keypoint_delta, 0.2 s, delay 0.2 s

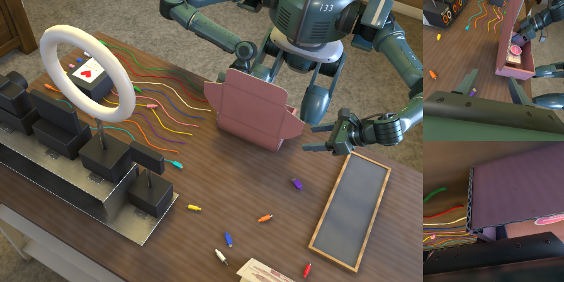R 103 978 886, -27 82 -51, 89 1 -46, 9. L 331 851 684, -69 63 36, 47 1 88, 66. Base. Camera 1007, 5 79 61, 100 -6 0

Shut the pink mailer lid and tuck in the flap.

R500507500504500498496500502 L461514486499501497501501496 B500500500
